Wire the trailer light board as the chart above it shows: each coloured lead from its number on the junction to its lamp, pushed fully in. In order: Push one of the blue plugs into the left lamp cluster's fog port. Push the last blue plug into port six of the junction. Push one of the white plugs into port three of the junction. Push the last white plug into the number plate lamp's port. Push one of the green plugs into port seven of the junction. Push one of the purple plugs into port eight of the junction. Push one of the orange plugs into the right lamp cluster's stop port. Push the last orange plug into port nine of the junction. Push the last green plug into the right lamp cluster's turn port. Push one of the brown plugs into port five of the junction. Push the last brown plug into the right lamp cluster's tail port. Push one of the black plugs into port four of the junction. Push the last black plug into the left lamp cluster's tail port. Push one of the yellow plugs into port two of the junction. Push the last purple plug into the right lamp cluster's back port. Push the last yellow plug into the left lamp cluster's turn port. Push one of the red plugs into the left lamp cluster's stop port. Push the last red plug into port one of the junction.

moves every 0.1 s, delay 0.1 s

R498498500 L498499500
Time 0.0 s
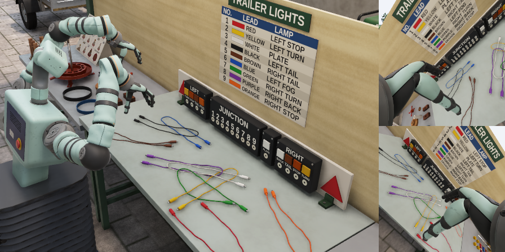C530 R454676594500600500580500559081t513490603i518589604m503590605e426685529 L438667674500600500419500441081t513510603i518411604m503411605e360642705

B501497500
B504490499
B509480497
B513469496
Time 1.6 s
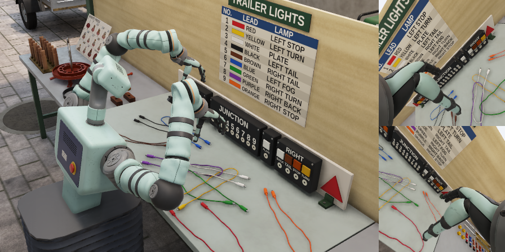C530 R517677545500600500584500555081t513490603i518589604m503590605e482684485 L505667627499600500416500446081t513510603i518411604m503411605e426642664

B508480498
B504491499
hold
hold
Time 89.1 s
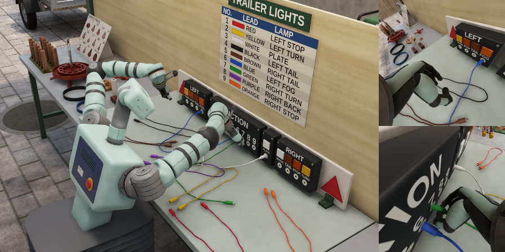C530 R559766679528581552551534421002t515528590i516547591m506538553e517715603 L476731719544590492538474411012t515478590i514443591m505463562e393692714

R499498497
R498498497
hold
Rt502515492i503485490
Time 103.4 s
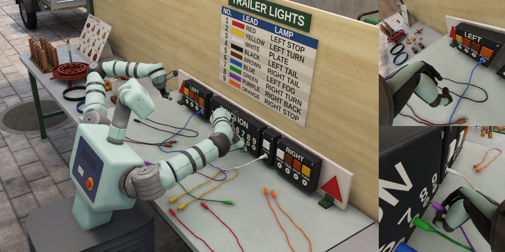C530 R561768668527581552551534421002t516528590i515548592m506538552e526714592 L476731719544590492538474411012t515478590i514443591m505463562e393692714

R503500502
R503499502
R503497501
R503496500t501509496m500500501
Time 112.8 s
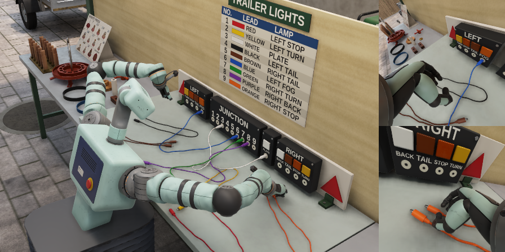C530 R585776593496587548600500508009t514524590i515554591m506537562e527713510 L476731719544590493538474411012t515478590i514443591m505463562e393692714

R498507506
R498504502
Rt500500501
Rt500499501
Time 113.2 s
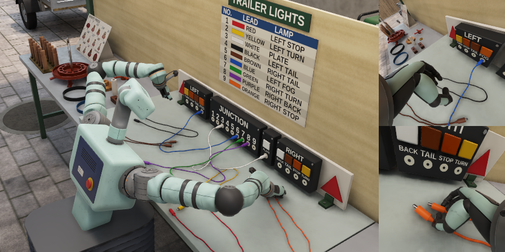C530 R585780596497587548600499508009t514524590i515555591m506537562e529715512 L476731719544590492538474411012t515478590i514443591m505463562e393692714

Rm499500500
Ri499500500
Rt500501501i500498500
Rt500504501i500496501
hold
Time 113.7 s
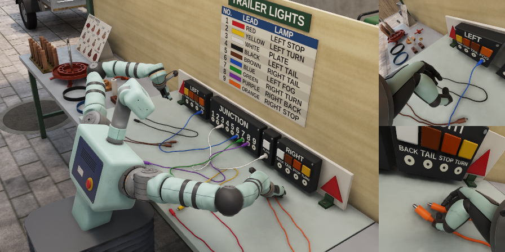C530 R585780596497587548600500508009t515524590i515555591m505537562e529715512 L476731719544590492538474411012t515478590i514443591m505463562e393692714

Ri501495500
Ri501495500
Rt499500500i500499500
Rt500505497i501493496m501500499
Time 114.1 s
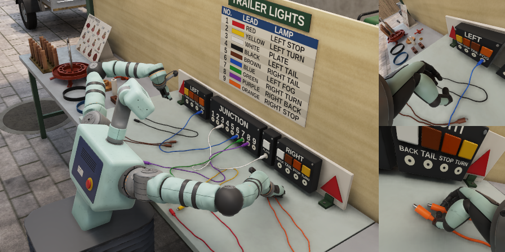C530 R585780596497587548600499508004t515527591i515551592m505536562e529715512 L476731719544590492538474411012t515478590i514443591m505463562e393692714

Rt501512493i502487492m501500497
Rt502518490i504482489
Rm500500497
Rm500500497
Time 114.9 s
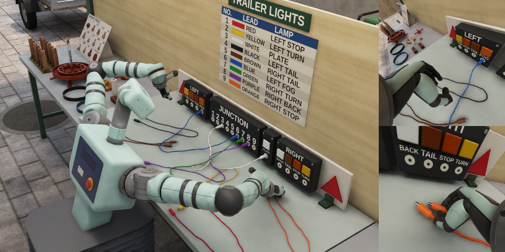C530 R585780597497587548600500508001t515529589i516548590m506537556e529715512 L476731719544590492538474411012t515478590i514443591m505463562e393692714

R499485499500504501500t502517491i504484490m500500498
R499470499501507501500t501514493i503487492
R499458499501511502500t501510496i502490495m500500498e496485500
R500453500501515502500t500508497i501492496m500501498e498484504
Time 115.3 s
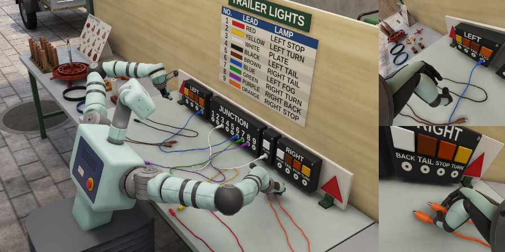C530 R585773596499587549600501501001t515529589i515548591m506537554e528713511 L477731719543590492538474411012t515478590i514443591m505463562e393692714

R500456500501517502500m500501499e500488506
R501466500502518503500t501510495i502490495e502490509
R502478500502519503500t501513494i502488494
R502488500502519502500t501512494i502489494
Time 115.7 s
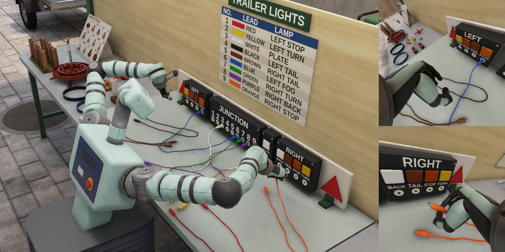C530 R586755596508586550597505476002t515528590i515548591m506538552e527707512 L476731719544590492538474411012t515478590i514443591m505463562e393692714

R502494500502519502500t501510496i501491495
R502498500502519502500t502508496
R501501500502518502500
R501505500503518502500
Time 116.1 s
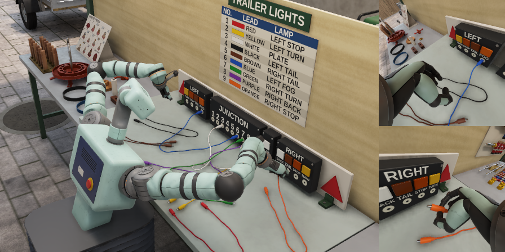C530 R588753596520585549585510449002t514528590i516548592m506538552e530705518 L476731719544590492538474411012t515478590i514443591m505463562e393692714

R502510500503519501500i502492496
R504516502502519501500
R508520505502517501500
R511520508502513501500
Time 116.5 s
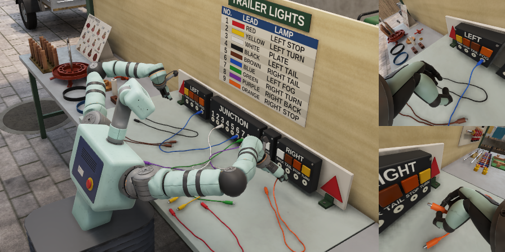C530 R590757597531583545567514427003t515528590i516548592m506538552e533706525 L476731719544590493538474411012t515478590i514443591m505463562e393692714

R514518509502509500500t501510496i500491495
R514514509501506500500
R513509509501504500500t502512494i501489493
R511505508t502514493i503488493
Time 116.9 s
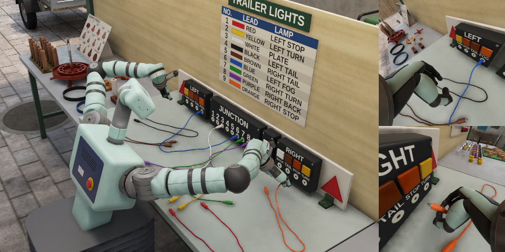C530 R596766601537583542555517418002t515528590i515548591m506538552e537711535 L477731719544590492538474411012t515478590i514443591m505463562e393692714

R509501506t503516492i503486491
R506499504t502511495i500489494
R504498502t501508496i501492496
Ri501492496
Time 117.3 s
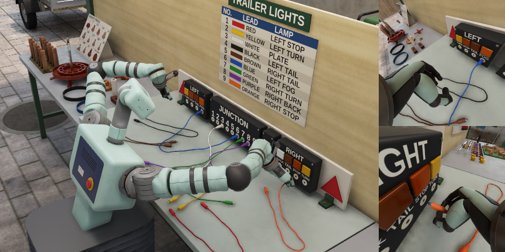C530 R600768604538583542554517417002t516529590i516548591m506538552e538713540 L476731719544590492538474411012t515478590i514443591m505463562e393692714

hold
hold
hold
hold
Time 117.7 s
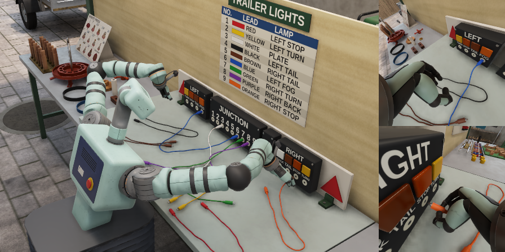C530 R601768604538582542554517417002t515528590i515548592m506538552e538713540 L476731719544590492538474411012t515478590i514443591m505463562e393692714

R500499500
hold
R502500500
R503501499
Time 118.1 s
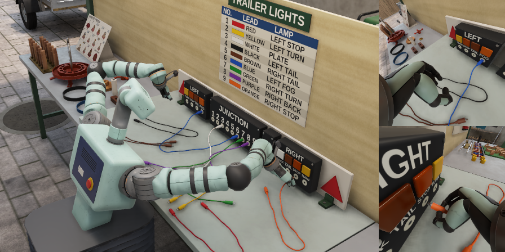C530 R602768604538582542554517418002t515528590i515548592m506538552e538713540 L476731719544590492538474411012t515478590i514443591m505463562e393692714

R504500500
R504499501
R503498502
R502497502
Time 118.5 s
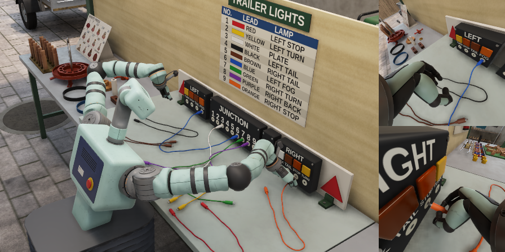C530 R604769604538583542554517417002t515528590i515548592m506538552e539714541 L476731719544590492538474411012t515478590i514443591m505463562e393692714

R501496502
R500496502t502511495i502490494
R499496501t502512495i502488493
R499496501t503514493i503486491
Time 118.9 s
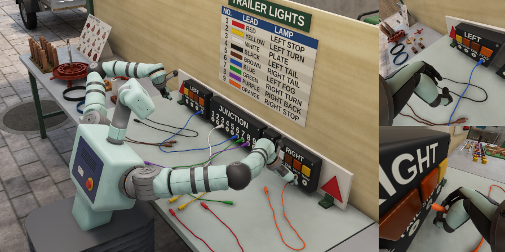C530 R604768605538582542554517417002t515528590i515548592m506538552e539714542 L476731719544590492538474411012t515478590i514443591m505463562e393692714

R500497501t503515492i503485490
Rt503517491i502483488
Rt503517490
hold
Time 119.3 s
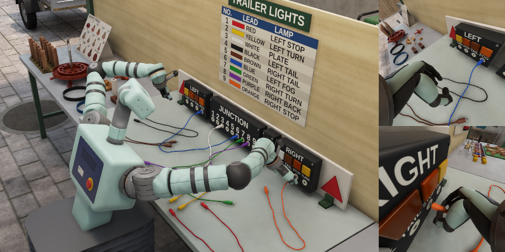C530 R604768605538582542554518417001t515529589i515548591m506538552e539714543 L476731719544590492538474411012t515478590i514443591m505463562e393692714

hold
hold
R500497501
R500495502
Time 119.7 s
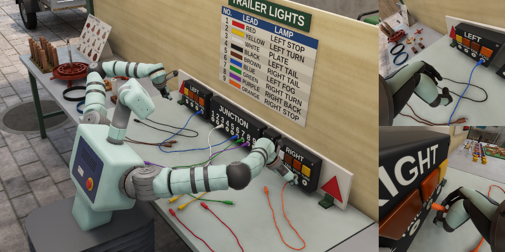C530 R604768605538582542554518417001t515530589i516548591m506538552e539714543 L476731719544590492538474411012t515478590i514443591m505463562e393692714

R500495503
R502496504
R504496504
R504497505
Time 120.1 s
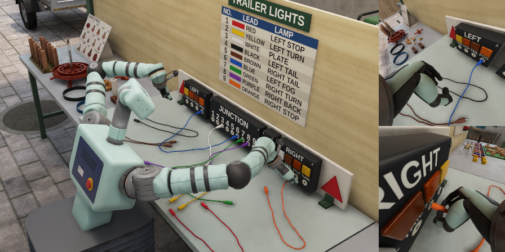C530 R604767606538583542553518417001t515530589i516548591m506538552e539713543 L476731719544590493538474411012t515478590i514443591m505463562e393692714

R504498505
hold
R503498503
R502498502
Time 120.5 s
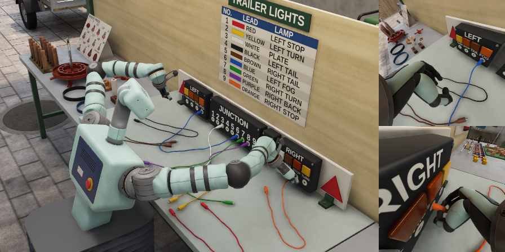C530 R605767607538582542553518417001t515530589i516548591m506538552e539714545 L476731718544590493538474411012t515478590i514443591m505463562e393692714

R500497501
R499497500
R498497500
hold
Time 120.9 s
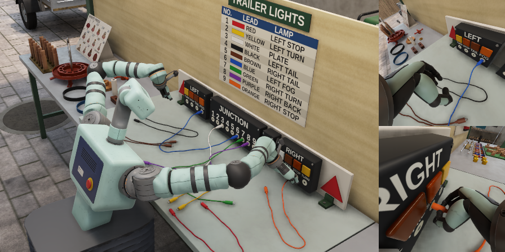C530 R605767606538582542553518417001t516530589i516548591m506538552e539714544 L477731719543590492538474411012t515478590i514443591m505463562e393692714

hold
R498498500
hold
R499498500t501517490
hold
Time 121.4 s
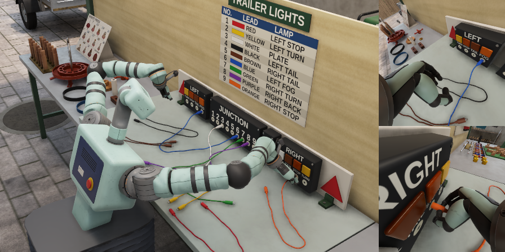C530 R605767606538582542554518417001t516529589i516548591m506538552e539713544 L477731719544590492538474411012t515478590i514443591m505463562e393692714

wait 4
Rt500516491i503484490
Rt500508496i501491496
Rt501500500i500499500
Rt500499500i500501500
Rt500499500
R499499499t500498499i500501499
Rt500497499i500502499
Rt498490500i499510499m500499504
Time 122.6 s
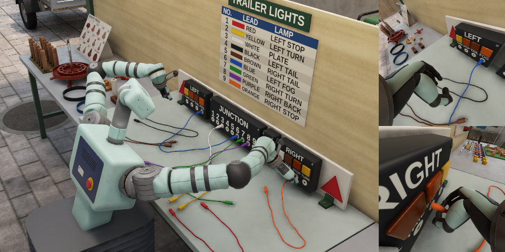C530 R605767606538582542554517418005t516527590i515551592m506538552e539713544 L476731719544590492538474411012t515478590i514443591m505463562e393692714

Rt498488501i499515499m500498506
Rt498491502i499511500m500498506
Rt499496501m500500505
Rt499499500m500501505
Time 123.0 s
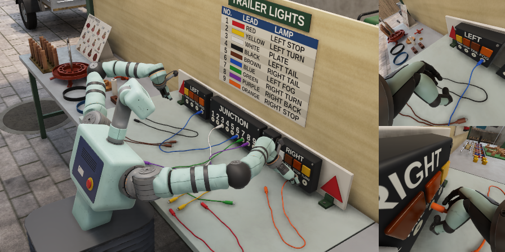C530 R604767606538582542554517418021t514516590i514563591m506536557e539713543 L476731719544590492538474411012t515478590i514443591m505463562e393692714

Rm499502505
R500497500m499501504
R500493501m499501505
R498485498500499500500
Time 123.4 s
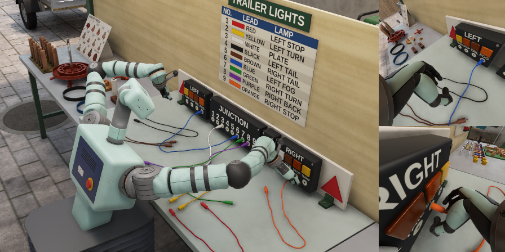C530 R604766606538583542554517418022t514515590i514564591m505537561e539713544 L476731719544590492538474411012t515478590i514443591m505463562e393692714

R493475493499497499500m500500501
R487472488499493499500m501500499
R481475484498487499500m501500498
R480482485497483499500
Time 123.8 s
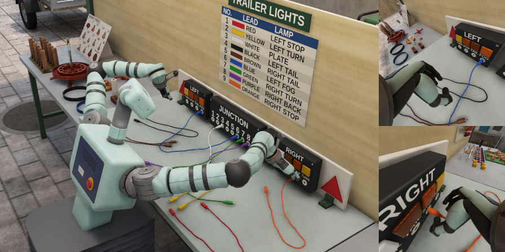C530 R602758604536583543558516420023t514515590i514564591m505537564e537708538 L476731719544590492538474411012t515478590i514443591m505463562e393692714

R481490488497482499500
R482496491496481499500
R483500492496481499500
R483504493497481498500
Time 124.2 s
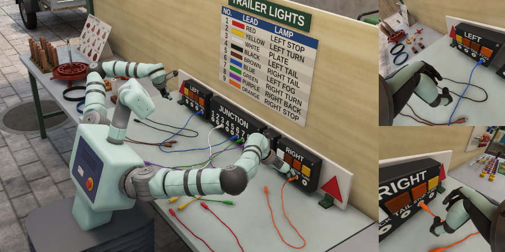C530 R594753599527584547576511436023t514515590i514564591m506537563e533706525 L476731719544590492538474411012t515478590i514443591m505463562e393692714

R482507493498481498500
R482511492498482498500
R483516492498482498500
R484520495498481498500
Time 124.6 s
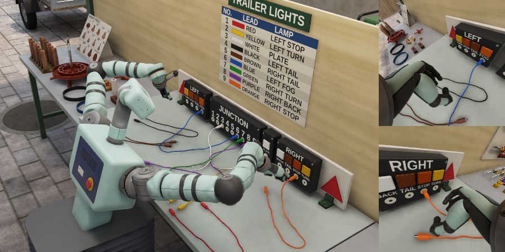C530 R586756596516586549591506460023t514515590i514564591m506537563e528707514 L476731719544590492538474411012t515478590i514443591m505463562e393692714

R485524498498481497500
R489524502498485498500
R493522506499489499500
R497517507499493499500
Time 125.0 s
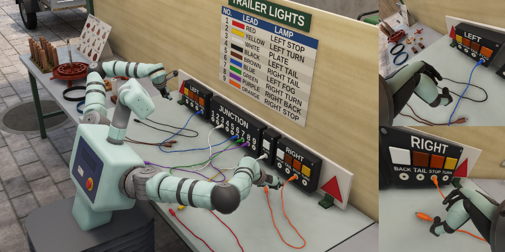C530 R579768595505587549599501489023t514515590i514564591m506537563e526710509 L476731719544590492538474411012t515478590i514443591m505463562e393692714

R499510506500496499500
R499503503
hold
R499498500
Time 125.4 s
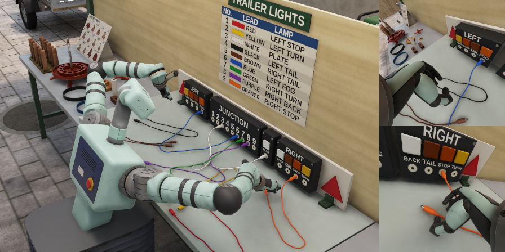C530 R578774598502587548600500496023t514515590i514564591m506537563e528713511 L477731719544590492538474411012t515478590i514443591m505463562e393692714

hold
hold
R499500500t500501500
R499504505t501505500i500495501
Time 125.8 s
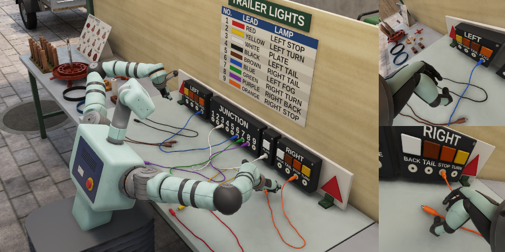C530 R578774598502587549600500496023t514515590i514564591m506537563e528713511 L476731719544590492538474411012t515478590i514443591m505463562e393692714

R499509510
R499512511
R499511509t500502500i501495500
R499507506i501495500e506502511
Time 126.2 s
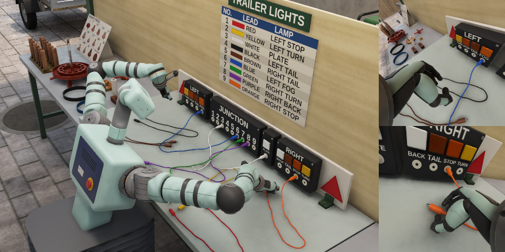C530 R578778602502587549600500496016t514520590i514559592m506537563e530715514 L477731719544590492538474411012t515478590i514443591m505463562e393692714

R499504502t500502500i501495500
Rt500502500i500495500
Rt500503500i500495500
Rt500503500i500495500
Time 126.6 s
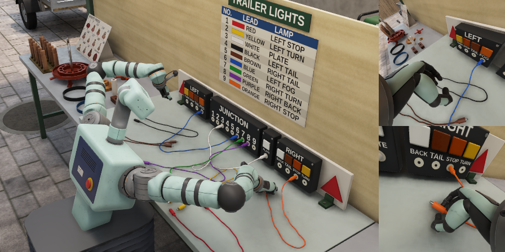C530 R578780603502587549600500496011t515522590i515553592m506537562e531715516 L476731719544590492538474411012t515478590i514443591m505463562e393692714

Rt500504500i501495500
Ri501495500
Rt500504500i501495500
Rt500502500i500498499
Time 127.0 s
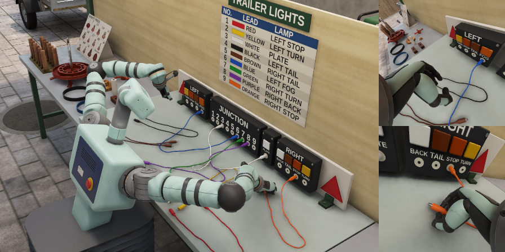C530 R578780603502587549600500496005t515525590i516548592m506537562e531715516 L476731719544590492538474411012t515478590i514443591m505463562e393692714

Rt500509496i501492495m500500498
R499500499t501515492i503486490m500500497
R499495499500501501500t502517491i504484489
R499486500500503501500t502517491i504484489m500500497
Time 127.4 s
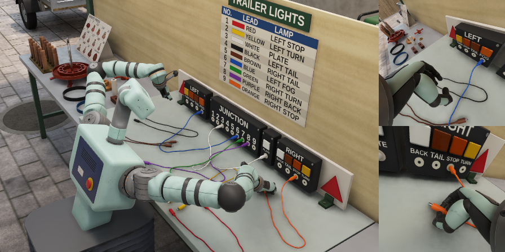C530 R578780603502587549600500496002t515527589i516547590m506537560e531715516 L476731719544590492538474411012t515478590i514443591m505463562e393692714

R497471503500506502500t502514494i503487493
R494460509501509503500t501509497i502491496m500500497
R489456518501512504500t500507498i501492497
R485458526501515505500i501492496m500500497
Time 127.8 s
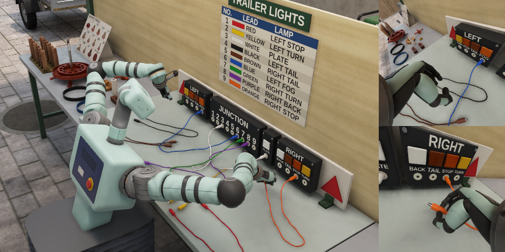C530 R577767606504587549599504485003t515527590i517547592m506537557e531711517 L476731719544590493538474411012t515478590i514443591m505463562e393692714

R482465533502516506500t501510496i500490494
R480474536502517506500t502512494i503488492m500500498
R480484536503518505500t502514493i503486491m500500498
R480493536503518505500t502515492i503485490
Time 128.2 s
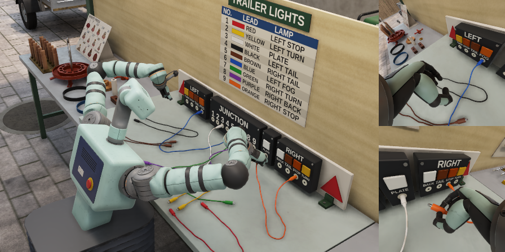C530 R569753621509586550591513461002t514527590i515547592m506537555e535705532 L476731719543590492538474411012t515478590i514443591m505463562e393692714

R479498537504518505500t503517491i504484488m500501498e502493552
R479501537504517505500i504483488e499496551
R480506536504517504500e498505550
R481511535505517504500e496510550
